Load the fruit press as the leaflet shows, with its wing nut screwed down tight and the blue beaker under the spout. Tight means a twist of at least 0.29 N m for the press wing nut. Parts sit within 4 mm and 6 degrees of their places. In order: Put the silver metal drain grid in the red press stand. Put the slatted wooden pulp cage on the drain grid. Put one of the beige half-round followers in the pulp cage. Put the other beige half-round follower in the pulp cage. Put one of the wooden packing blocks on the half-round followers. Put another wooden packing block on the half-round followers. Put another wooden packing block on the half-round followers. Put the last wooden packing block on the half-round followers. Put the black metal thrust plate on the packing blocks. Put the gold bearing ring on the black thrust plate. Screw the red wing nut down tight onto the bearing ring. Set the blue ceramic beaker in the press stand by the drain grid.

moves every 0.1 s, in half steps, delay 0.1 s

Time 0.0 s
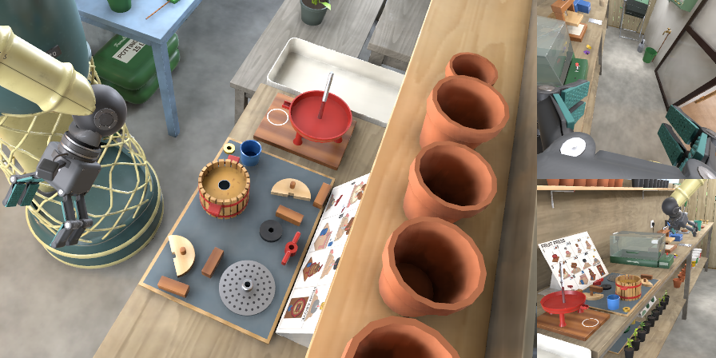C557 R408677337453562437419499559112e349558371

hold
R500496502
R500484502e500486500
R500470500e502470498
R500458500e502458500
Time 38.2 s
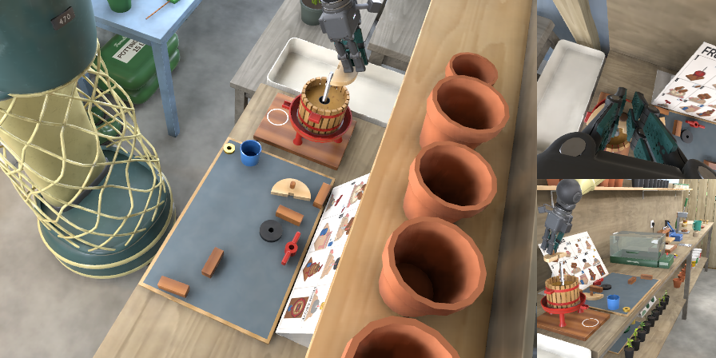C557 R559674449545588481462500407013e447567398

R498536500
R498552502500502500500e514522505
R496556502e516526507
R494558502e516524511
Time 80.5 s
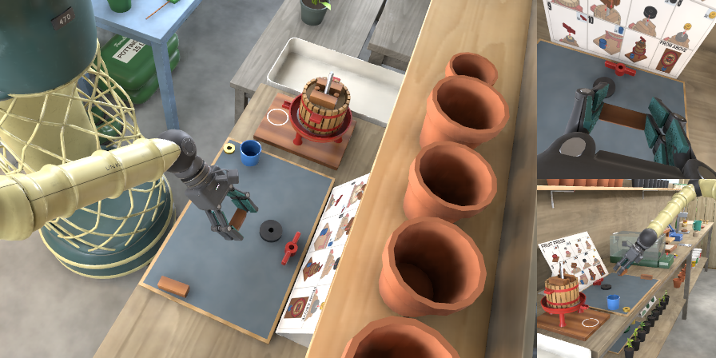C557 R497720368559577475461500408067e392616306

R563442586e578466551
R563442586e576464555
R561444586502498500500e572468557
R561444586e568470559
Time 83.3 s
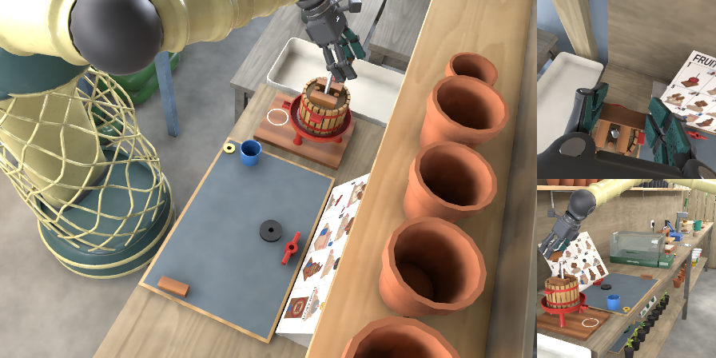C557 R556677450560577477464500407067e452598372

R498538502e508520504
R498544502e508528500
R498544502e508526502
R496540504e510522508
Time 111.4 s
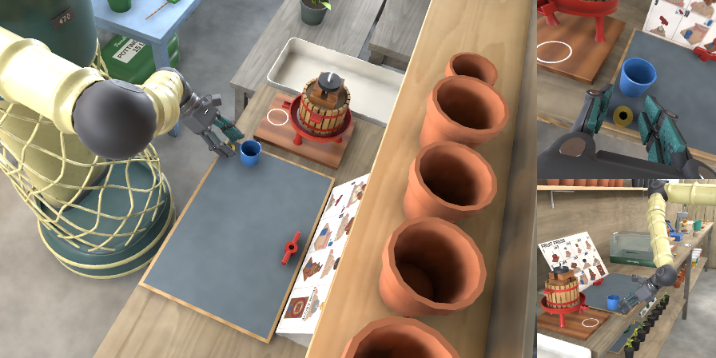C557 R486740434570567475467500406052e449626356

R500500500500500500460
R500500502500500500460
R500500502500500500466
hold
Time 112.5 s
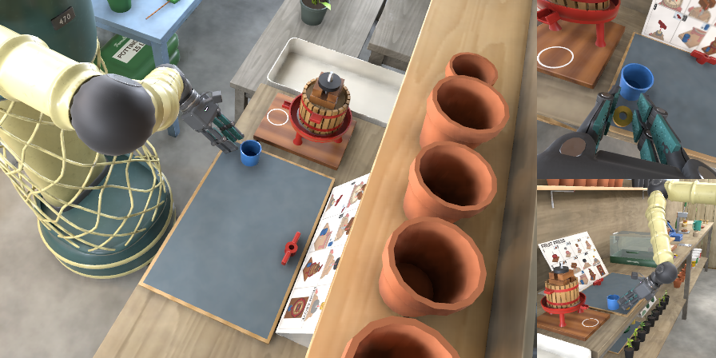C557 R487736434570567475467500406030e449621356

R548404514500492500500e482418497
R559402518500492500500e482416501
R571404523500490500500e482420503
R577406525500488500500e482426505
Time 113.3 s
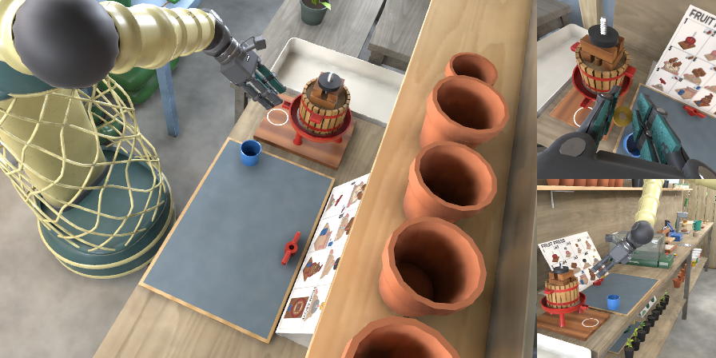C557 R514696443572568485480499402030e442589358

R587428527500488498500e499466524
R589440527500490500500e505478526
R589458527500490500500e513492531
R583474525500492498500e519502533
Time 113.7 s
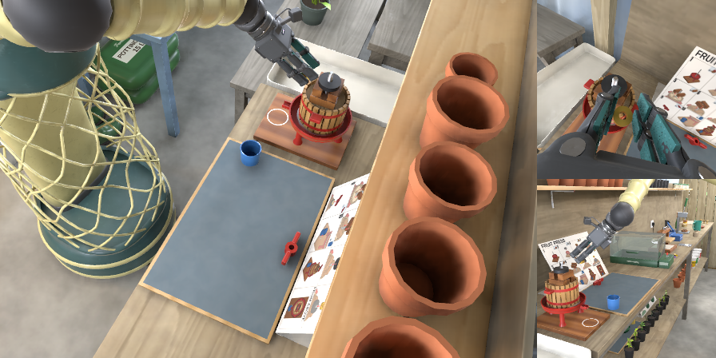C557 R533681449573568491489500401030e441581363

R565490518500494498500e519510527
R544500514
R520504507
R506502500
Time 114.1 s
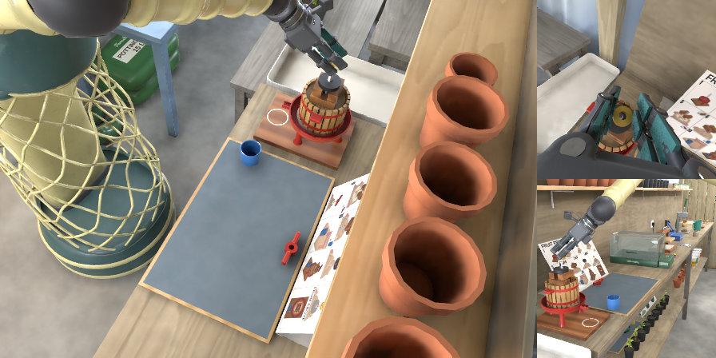C557 R548677454573568495493500400030e445582370

hold
R498500500500498500500
hold
hold
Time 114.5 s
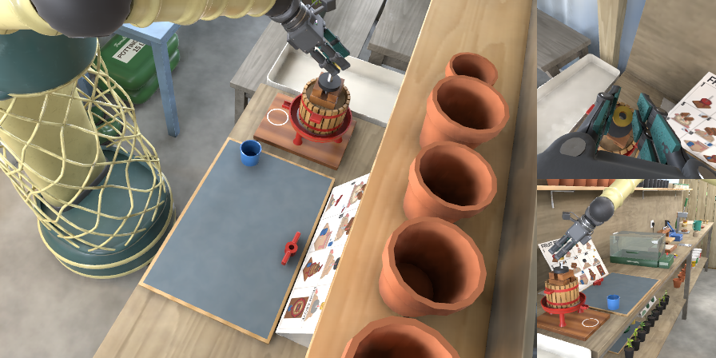C557 R549677454574567495494500400030e445582370

hold
hold
R500500500
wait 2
R498506500
R498514500
R500518500
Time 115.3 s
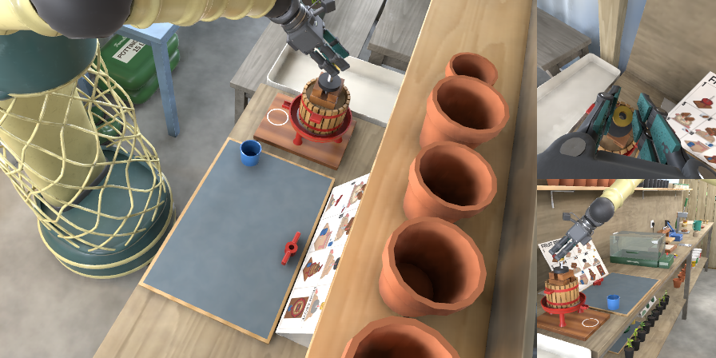C557 R549678454574567496494500400030e445582370

R500518500
R498518500e506520494
R498522500e506522494
R500524500
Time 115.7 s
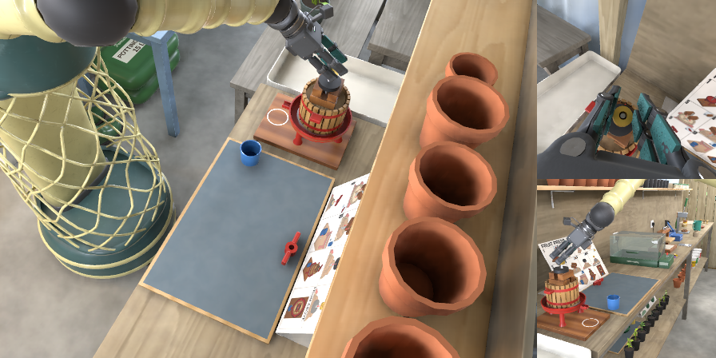C557 R549683454574567496494500400030e446585370

R500522500
R500512502
hold
hold
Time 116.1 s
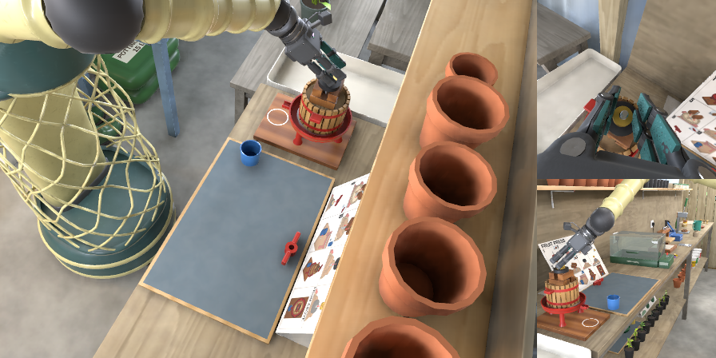C557 R549686454574567496494500400030e448588370

hold
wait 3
R500500500500500500519
hold
hold
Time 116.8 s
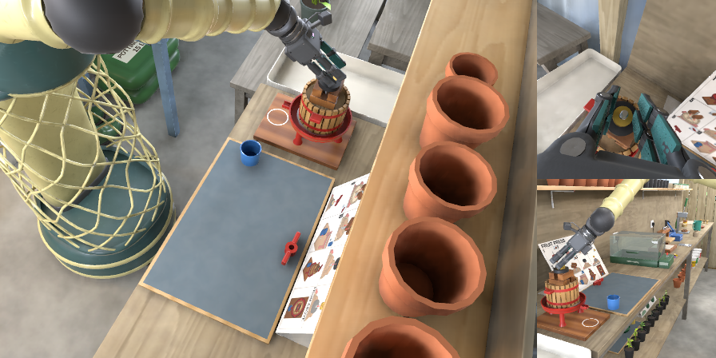C557 R549686454574567496494500400040e448588370

hold
hold
hold
R488486500
R474472495500504500500
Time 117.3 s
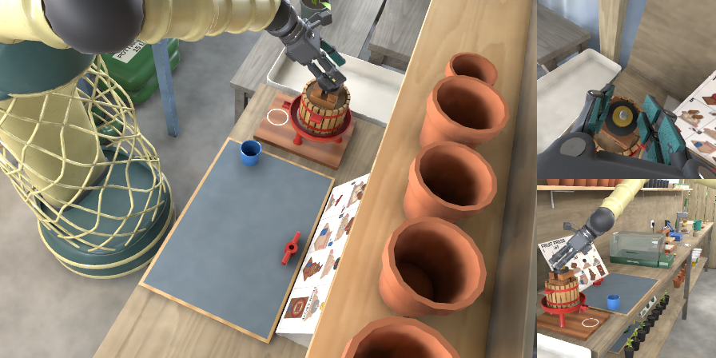C557 R549686454574567496494500400049e448588370

R459460480502512504500e477464485
R447458464502522510500e471458481
R452476442501534516500e477466485
R463502427503542518500e484484487
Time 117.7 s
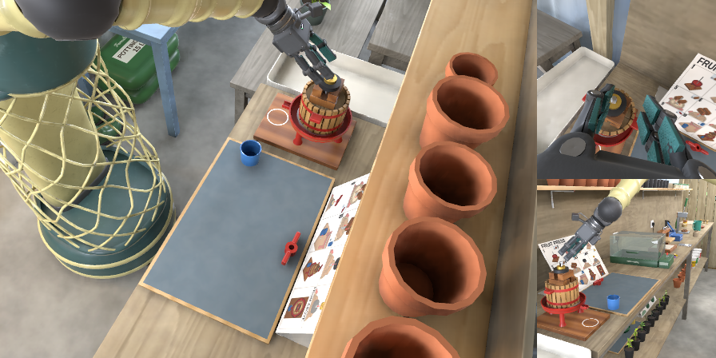C557 R539678448570571488482500402049e443581367

R475524421505546520500e493502486
R483534415507550520500e499516484
R489542412509552520500e503528480
R489550410511552518500e503538474
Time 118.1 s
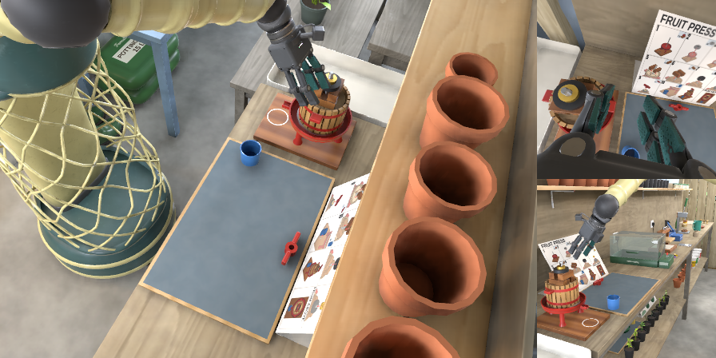C557 R534683430551580470449500414049e440580363

R489556408513554519500e501544468
R492558404515558519500e497550462
R492558400519560515500e492554454
R490558398522560513500e486558447
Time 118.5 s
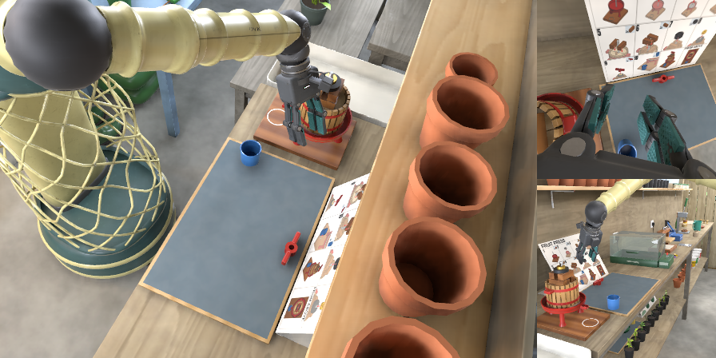C557 R532695409525590464418500443049e440590356

R488558397522560511500e482560445
R490560398522560509500e476562443
R492560400524558505500e470562441
R492560404524558503500e464560441
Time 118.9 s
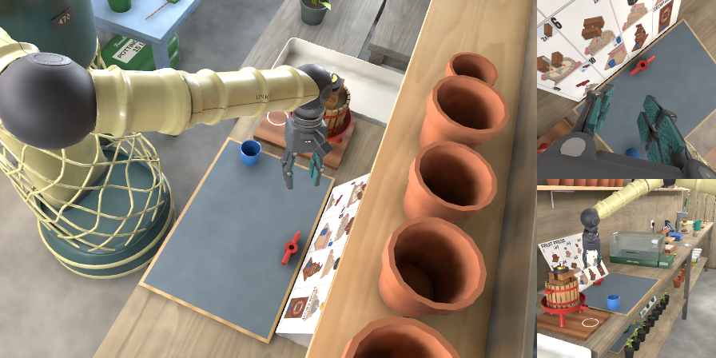C557 R530709386504596474401500485049e436603343

R491560408522556499500e464560445
R493562416522554497500e464562449
R495564428520550495500e468558457
R496562442516544495500e469550465
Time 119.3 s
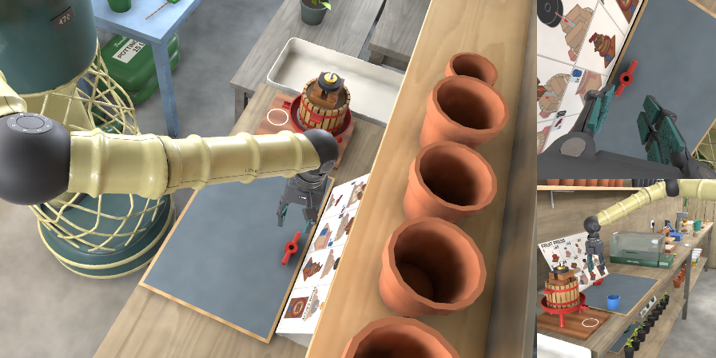C557 R528722367497600492404499528049e428617331

R495552462510530494500e481538477
R497538484506518496500e488526488
R500518496e492512494
R500506502500502498500
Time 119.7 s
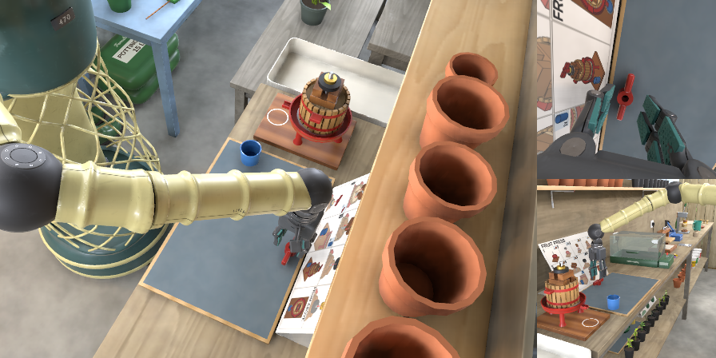C557 R528732360499600500412499547049e424626326

hold
hold
R500498500
hold
hold
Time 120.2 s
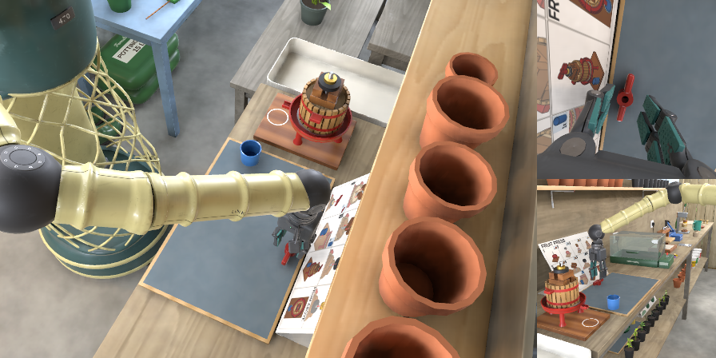C557 R528733360500600500412500547049e424626326

R502512500
R504526500
R504536502500498500500
R502536502
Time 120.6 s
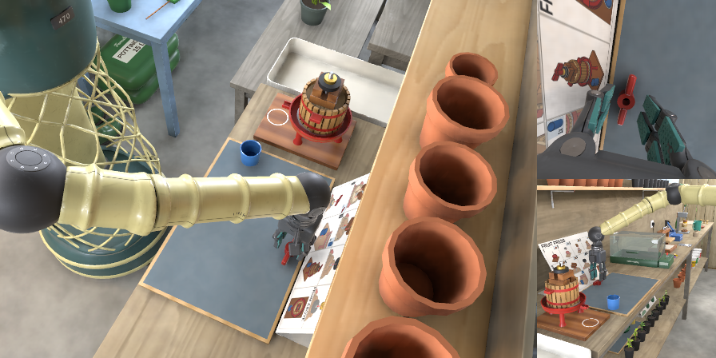C557 R528736360500600500412500547049e424628326

R500530500
R500520500e502520500
R500510500
R500504500
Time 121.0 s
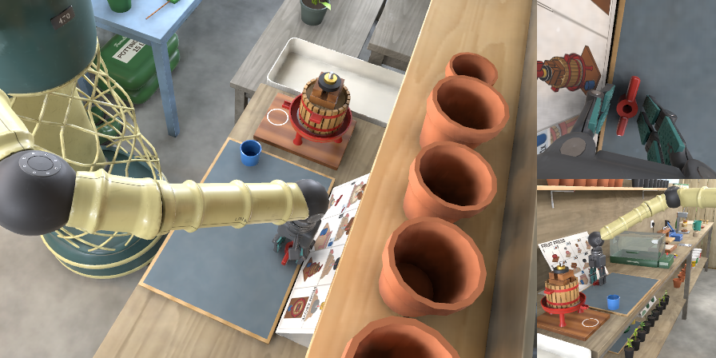C557 R529742360500600500411500546049e426632327

hold
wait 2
R500500500500500500460
R500500500500500500460
R500500502500500500460
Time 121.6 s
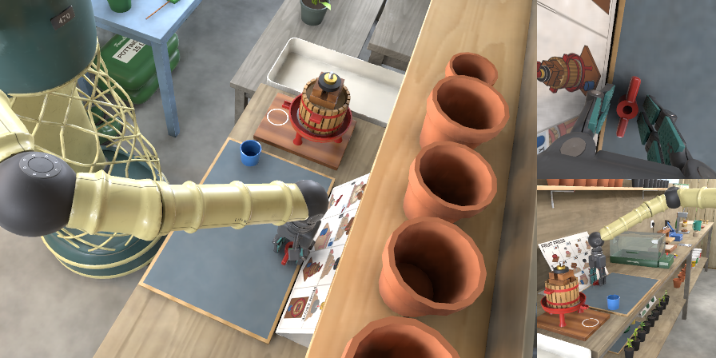C557 R529742360500600500411500546049e426633327

R500500502500500500462
hold
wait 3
R500482506500498500500
R501462516500496500500
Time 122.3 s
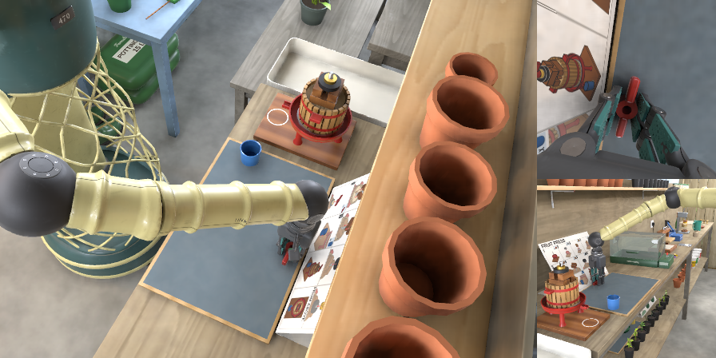C557 R529743360500600500411500546027e426633327

R503438536500492500500
R504422556500488500500e510456510
R505416574500484502500e513456517
R507416584500480502500e515458521
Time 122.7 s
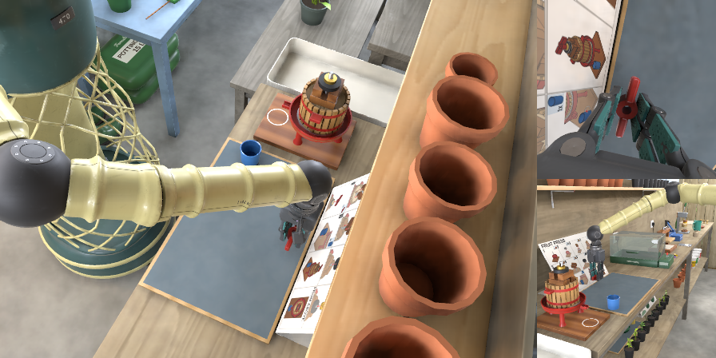C557 R529731367500600500409500541027e426625328

R509416592500478500500e521456527
R506418596500478500500e525454533
R508418596500480500500e527456537
R506420596502480502500e527460539
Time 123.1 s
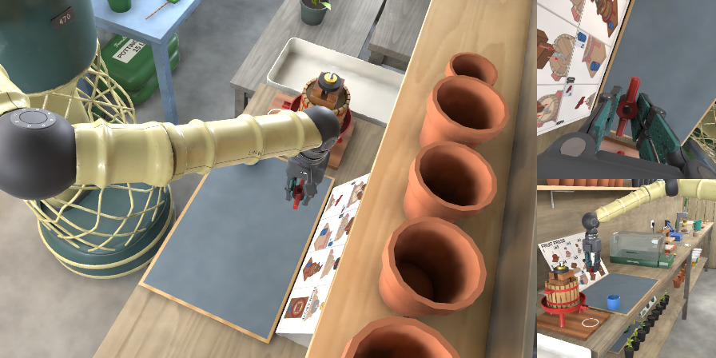C557 R530713387500600500403500526027e431615334

R506420598502478502500e526460541
R508420596500478500500e526462543
R510424596500478500500e528466547
R512430597500480500500e532470553
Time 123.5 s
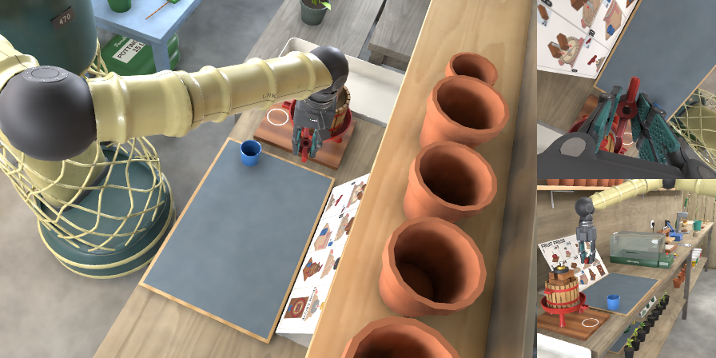C557 R532695408500600500400500510027e436606343

R518438597502480500500e536474559
R524450597502480500500e540484566
R532464597500482500500e543494574
R538474596500484500500e543500578
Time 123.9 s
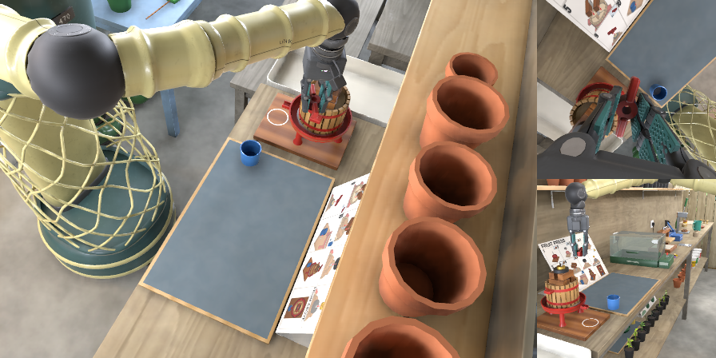C557 R536682429499600500400499494027e444600356

R543486588500486498500e543508578
R541498580500490498500e537514573
R534504559500494498500
R525504539500496498500
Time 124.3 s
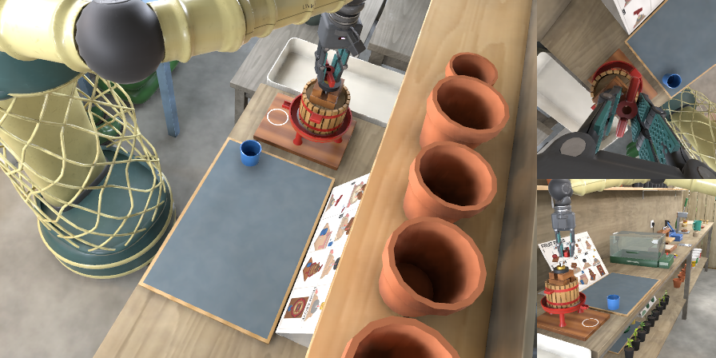C557 R544679447499600500401499484027e454602373

R511502516502498498500
hold
R500498498
hold
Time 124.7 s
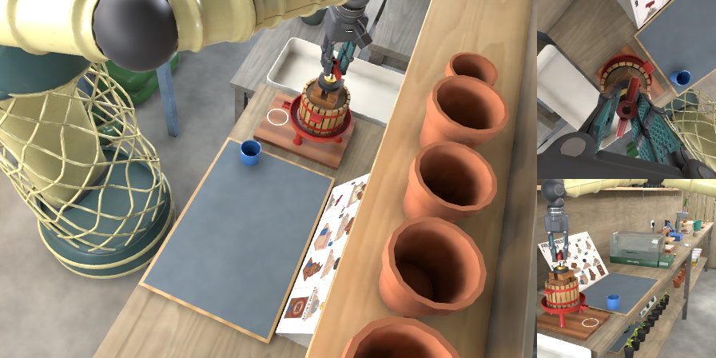C557 R548680454500600500402500482027e456603379

hold
hold
hold
hold
